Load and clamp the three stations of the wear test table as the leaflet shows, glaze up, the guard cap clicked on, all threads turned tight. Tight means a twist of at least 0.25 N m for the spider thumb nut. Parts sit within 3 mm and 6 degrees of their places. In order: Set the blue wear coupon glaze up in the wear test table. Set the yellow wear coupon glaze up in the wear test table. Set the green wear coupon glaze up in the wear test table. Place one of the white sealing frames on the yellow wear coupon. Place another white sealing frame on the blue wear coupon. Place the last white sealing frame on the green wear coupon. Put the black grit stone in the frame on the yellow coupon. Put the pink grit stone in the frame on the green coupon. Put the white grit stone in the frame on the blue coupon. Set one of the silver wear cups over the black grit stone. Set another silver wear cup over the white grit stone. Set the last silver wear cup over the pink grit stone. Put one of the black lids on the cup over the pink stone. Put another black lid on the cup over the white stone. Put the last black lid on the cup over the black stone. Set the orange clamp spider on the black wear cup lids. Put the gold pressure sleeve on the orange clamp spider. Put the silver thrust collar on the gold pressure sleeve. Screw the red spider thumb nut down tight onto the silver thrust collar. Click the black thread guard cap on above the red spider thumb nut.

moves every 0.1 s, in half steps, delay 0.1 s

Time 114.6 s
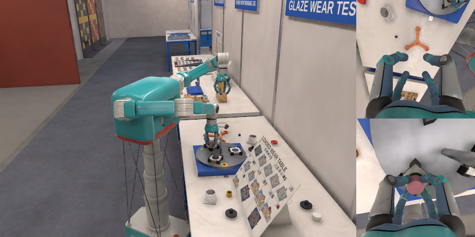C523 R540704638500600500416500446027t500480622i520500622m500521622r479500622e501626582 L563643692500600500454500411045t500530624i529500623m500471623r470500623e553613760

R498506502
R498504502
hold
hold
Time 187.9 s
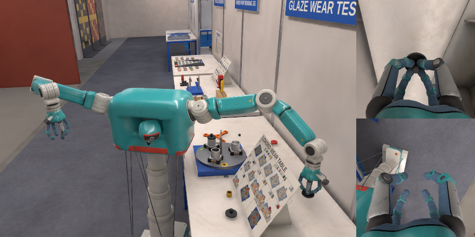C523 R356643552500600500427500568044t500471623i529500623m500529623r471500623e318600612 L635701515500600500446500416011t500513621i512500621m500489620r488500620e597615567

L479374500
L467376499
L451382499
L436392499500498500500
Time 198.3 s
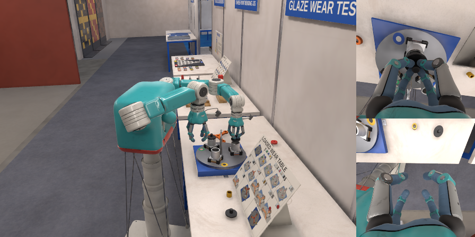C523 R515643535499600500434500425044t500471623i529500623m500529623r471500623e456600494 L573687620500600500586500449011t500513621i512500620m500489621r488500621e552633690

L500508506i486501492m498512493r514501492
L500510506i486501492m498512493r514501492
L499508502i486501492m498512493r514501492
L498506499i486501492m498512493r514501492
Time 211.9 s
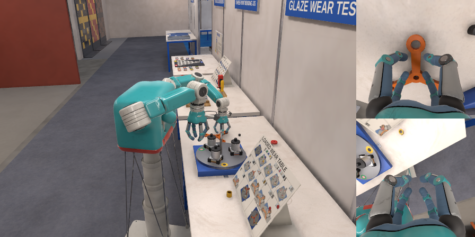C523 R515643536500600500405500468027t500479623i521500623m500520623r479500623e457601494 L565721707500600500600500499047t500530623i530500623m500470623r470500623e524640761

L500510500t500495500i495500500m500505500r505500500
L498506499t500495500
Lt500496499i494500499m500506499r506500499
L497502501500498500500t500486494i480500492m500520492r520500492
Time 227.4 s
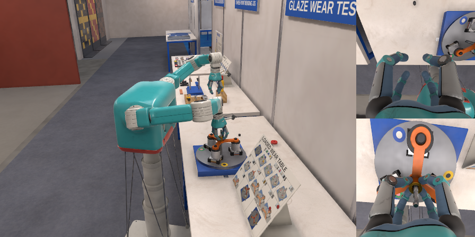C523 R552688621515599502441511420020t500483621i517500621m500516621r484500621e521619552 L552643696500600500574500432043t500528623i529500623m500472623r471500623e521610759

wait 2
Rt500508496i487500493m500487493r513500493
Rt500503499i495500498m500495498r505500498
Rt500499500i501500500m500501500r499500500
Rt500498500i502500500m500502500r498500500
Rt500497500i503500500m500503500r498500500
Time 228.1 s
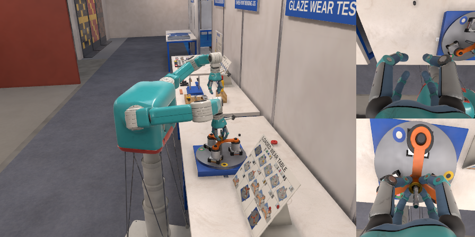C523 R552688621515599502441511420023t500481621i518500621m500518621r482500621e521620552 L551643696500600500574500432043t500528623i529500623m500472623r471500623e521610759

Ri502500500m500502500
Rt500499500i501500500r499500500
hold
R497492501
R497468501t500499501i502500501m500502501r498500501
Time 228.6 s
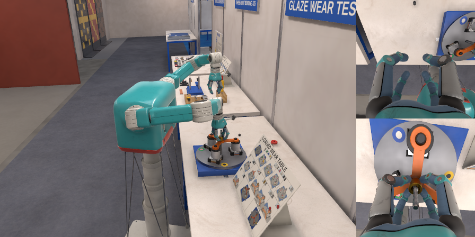C523 R552688620515599502441511420027t500479621i520500621m500520621r480500621e521620552 L552643696500600500574500432043t500528623i529500623m500472623r471500623e521610759

R498440499499500502500t500497501i503500501m500504501r496500501e494462500
R498418499499500504500t500496502i504500502m500505502r495500502
R500408500500500508500t500497501
R501422503497500518500t500498501i503500501
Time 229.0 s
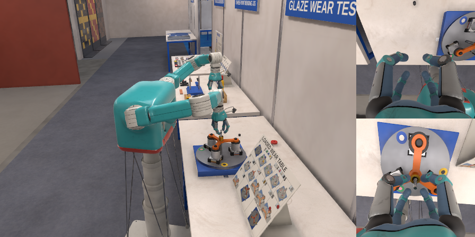C523 R552674620513599502441509420034t500476623i523500622m500524622r476500622e519613552 L551643696500600500574500432043t500528623i529500623m500472623r471500623e521609759

R502442501495500524500
R499468502497500516500t500499500m500501500r499500500
R497488501500500506500
hold
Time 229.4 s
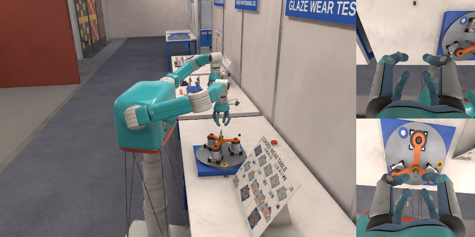C523 R552664621500600500440500420037t500475623i525500623m500525623r475500623e519609556 L552643697500600500574500432043t500528623i529500623m500472623r471500623e521609759

hold
hold
hold
R499498497 B500501497
B499501487
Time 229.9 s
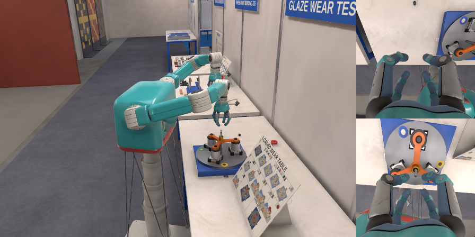C523 R552665621500600500440500420038t500474623i526500623m500525623r475500623e519609556 L552643696500600500574500432043t500528623i529500623m500472623r471500623e521609759

L498498499 B498501472
R496496499 B498500459
L499496498 B497499448
L501498496 B497497438
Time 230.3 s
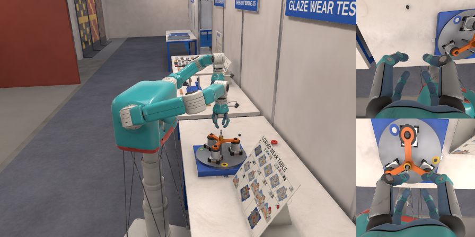C523 R549664612500600500433500425038t500474623i526500623m500525623r475500623e513609552 L556643688500600500567500426043t500528623i529500623m500472623r471500623e529610755

B497496432
R498498498 B497494428
B496492427
B497489429
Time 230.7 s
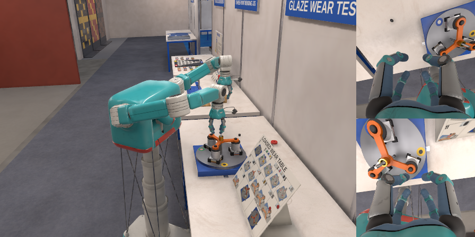C523 R542664595500600500420500440038t500474623i526500623m500525623r475500623e495609543 L564643668500600500551500414043t500528623i529500623m500472623r471500623e551610739

B497487432
B498485441
B499483449
B500481463
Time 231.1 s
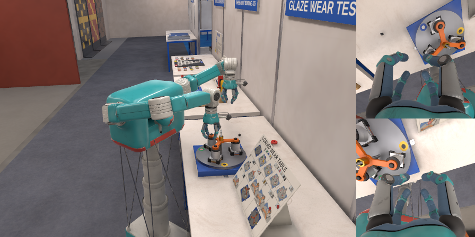C523 R533664581500600500410500456038t500474623i526500623m500525623r475500623e477609538 L567643649500600500535500406043t500528623i529500623m500472623r471500623e568610720

B500480479
R501498504
L497496507
hold
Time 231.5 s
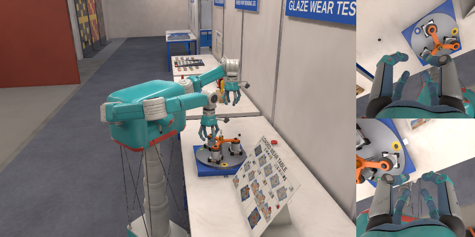C523 R531665577500600500408500460038t500474623i526500623m500525623r475500623e470609537 L569643642500600501530501405043t500528623i529500623m500472623r471500623e574610712

hold
hold
hold
hold
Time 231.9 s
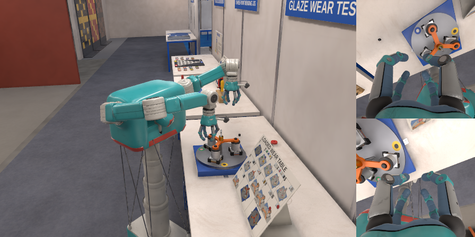C523 R531665577500600500408500460038t500474623i526500623m500525623r475500623e470609537 L569643643500600500530500405043t500528623i529500623m500472623r471500623e574609712

hold
hold
hold
Lt500502500i503500501m500497501r497500501 B500500500
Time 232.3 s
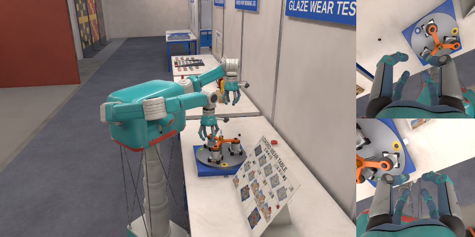C523 R531665577500600500408500460038t500474623i526500623m500525623r475500623e470609537 L569643643500600500530500405043t500528623i529500623m500472623r471500623e574609712

Lt500512503i515500503m500488503r483500503
Lt500524504i541500500m500473504r459500500
Lt500535501i558500488m500463501r448500492
Lt500531497i550500483m500467497r455500487
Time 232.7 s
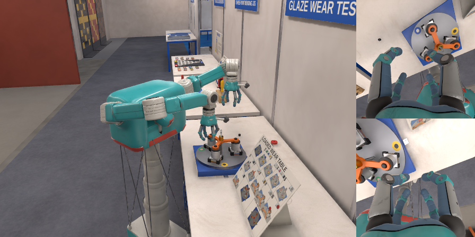C523 R531665577500600500408500460038t500474623i526500623m500525623r475500623e470609537 L569643643500600500530500405078t500546627i554500627m500454627r445500627e574609712

Lt500520496
Lt500509497r488500492
Li506500495r494500495
Lr496500497
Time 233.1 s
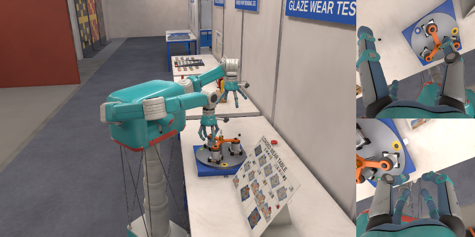C523 R531665577500600500408500460038t500474623i526500623m500525623r475500623e470609537 L569643643500600500530500405126t500572624i594500611m500428624r410500614e574609712

R488492494 L509506496t500492500m500507500r493500494
R466480479 L529522485t500488500m500512500
R441470458 L550540474t500489500m500511500
R421462442 L566558464t500492499m500510499
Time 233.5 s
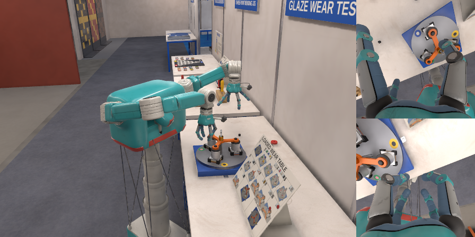C523 R526662574500600500408500460038t500474623i526500623m500525623r475500623e467608535 L573647641500600500530501405112t500563624i596500609m500437624r407500611e575611711

R407460433 L577574460t500494500m500510500
R400460431 L579584459t500495500m500511500
R398462429 L575590462t500494500m500512500
R395464427 L572596463t500493500m500511499
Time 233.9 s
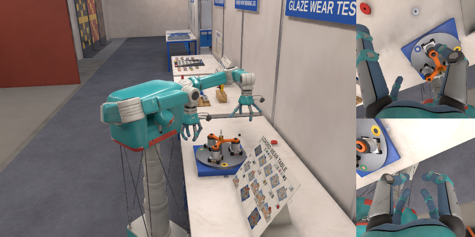C523 R506654559501600500408501460038t500474623i526500623m500525623r475500623e448603520 L590663632499600501530501405092t500555623i596500609m500449624r406500611e579619704

R395468426 L568600466t500493500m500511495
R395470426 L563604469t500492500m500512491
R395472426e373498482 L557606471t500492499m500512489
R395476427e372498494 L551610474t500493496m500509492
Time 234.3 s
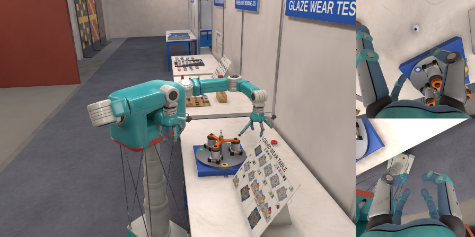C523 R483648542501600500408501460038t500474623i526500623m500526623r475500623e422602511 L605686624499600501530501405067t500546623i596500609m500465617r406500610e582630694

R400478431e378502505 L546608477t500491493m500504496
R407482435e390506513 L537602481t500489491m500502499
R422486446 L526586486t500489493m500503499
R442488462 L517562492t500490498i497500502m500512495r500500499
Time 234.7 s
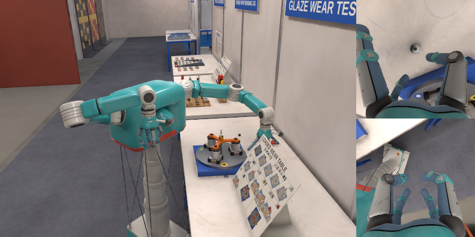C523 R463644527501600500408501460038t500474623i526500623m500526623r475500623e395603512 L614709620500600501530501405049t500533615i596500609m500471611r406500610e582642684

R464492475 L509540496498500500500t500502501i501500500m500501500r498500498
R485494489 Lt500502498
L498502500t500501497
R498496502500500500500 Lt500498498i500500501m500503499r498500498
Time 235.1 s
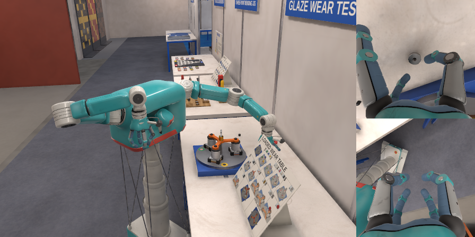C523 R456643522500600500408500460038t500474623i526500623m500526623r475500623e385604514 L616717618499600500530500405043t500530613i596500609m500474611r406500611e581648680

R498498502 Lt500492497i496500503m500513493r501500500
L500504502t500501500i499500500m500500499r497500498
L503524503t500501500i501500499m500494502r498500498
L505536503i503500497r498500498
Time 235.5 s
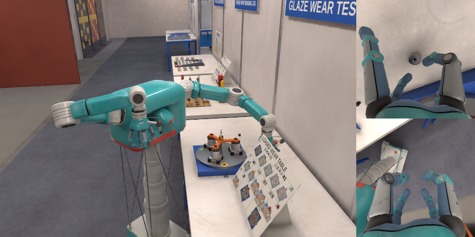C523 R456643522500600500408500460038t500474623i526500623m500526623r475500623e385604514 L616718619500600500530500405035t500527611i592500612m500479608r408500612e581648681

L503532503r497500497
L500522500i503500497
L498516500i502500498r496500497
L498512500i502500498
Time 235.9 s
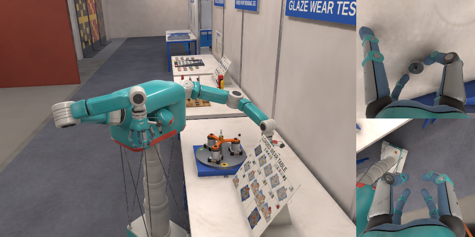C523 R456643522500600500408500460038t500474623i526500623m500526623r475500623e385604514 L617725619500600500530500405043t500528611i592500612m500472611r409500613e580652679

L498508502
Li502500498r497500497
L498502502i503500497
Li504500497r497500497
Lt500491500i505500496m500507500r497500497
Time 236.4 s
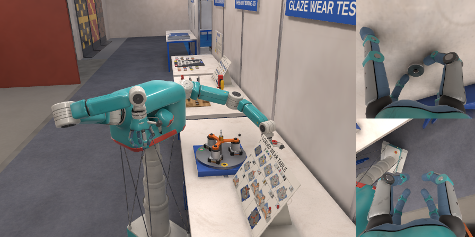C523 R456643522500600500408500460038t500474623i526500623m500526623r475500623e385604514 L616727619500600500530500405043t500528611i592500612m500472611r407500611e580653679

Lt500488500m500511500
Lt500498500m500503500
Lt500499499i499500500m500504498r498500499
Lt500497498i496500503m500506496r501500501
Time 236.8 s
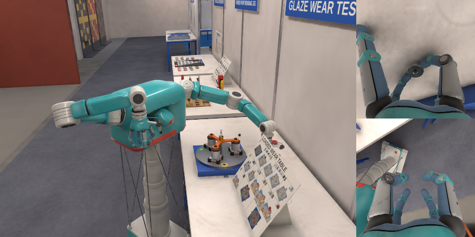C523 R456643522500600500408500460038t500474623i526500623m500526623r475500623e385604514 L616727619500600500530500405028t500520611i596500609m500478611r407500611e580653679

L500498500t500495498i495500504m500508496r505500504
Lt500495498i495500504
Lt500495498i495500504m500507497r506500505
Li495500504
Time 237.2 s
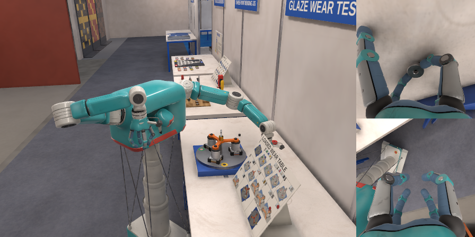C523 R456643522500600500408500460038t500474623i526500623m500526623r475500623e385604514 L617727619500600500530500405027t500520610i593500611m500480609r407500612e580653678

Lt500494497i495500504m500508497r506500505
Li495500504r507500505
L496486499
L491460496
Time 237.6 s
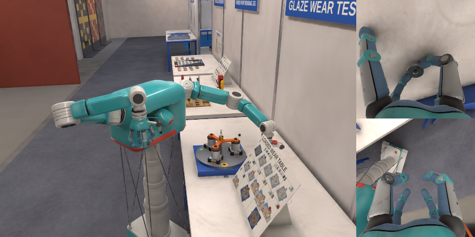C523 R456643522500600500408500460038t500474623i526500623m500526623r475500623e385604514 L616727619500600500530500405027t500520610i592500612m500480610r409500613e580653678

L480428492i494500504m500509496r505500504
L460404485i494500504r504500503
L440392481
L430392479i495500503r501500500
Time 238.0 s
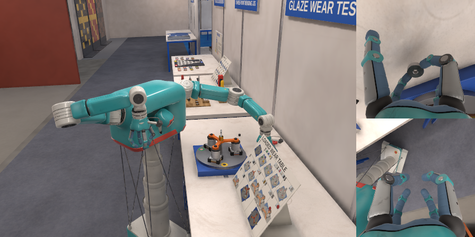C523 R456643522500600500408500460038t500474623i526500623m500526623r475500623e386604514 L612714617500600500530500405026t500520610i585500617m500480610r415500618e581646682

L422396481500500500500e505444511
L414400483
L409408488
L402414492i498500501r496500497
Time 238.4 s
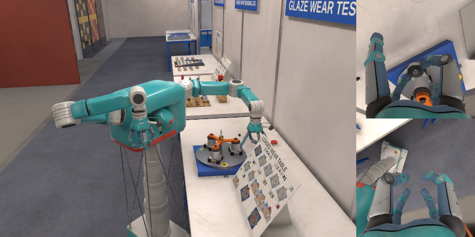C523 R456643522500600500408500460038t500474623i526500623m500526623r475500623e386604514 L595691613500600500530500405026t500520610i581500620m500480611r420500620e582634685

L393424498
L386436503500500500500
L388454513
L395472524
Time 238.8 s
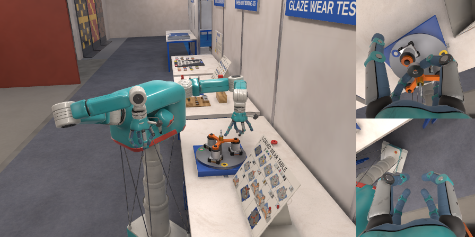C523 R456643522500600500408500460038t500474623i526500623m500526623r475500623e386604514 L572675612500600500530500405026t500520610i579500620m500480611r420500621e582627684

L413492530
L437504531
L465508524
L484504512
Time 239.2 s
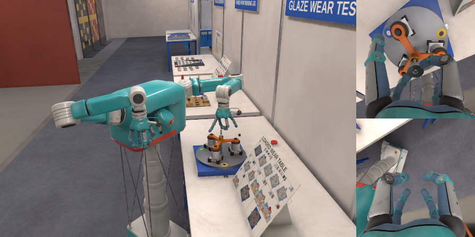C523 R456643522500600500408500460038t500474623i526500623m500526623r475500623e386604514 L553673618500600500530500405026t500520610i579500621m500480611r420500621e582625684

hold
hold
hold
hold
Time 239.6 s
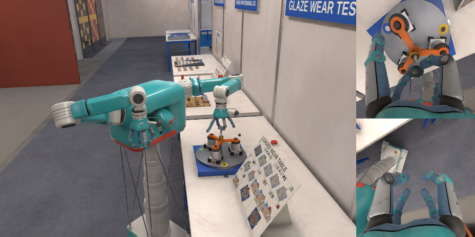C523 R456643522500600500408500460038t500474623i526500623m500526623r475500623e386604514 L551674619500600500530500405026t500520610i579500621m500480611r420500621e582626685

L500502502
L503506503
L503508503
L500508502
